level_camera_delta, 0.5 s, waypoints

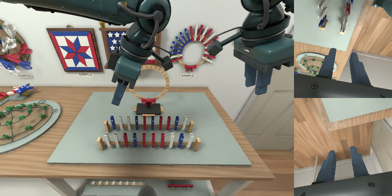R 281 160 270, 40 91 0, 1 -1 100, 28. L -80 195 270, -41 91 0, -2 -1 -100, 28. Base. Camera 1319, 0 60 80, 100 0 0

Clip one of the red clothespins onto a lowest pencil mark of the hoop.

R500625500 L500625500 B500500500
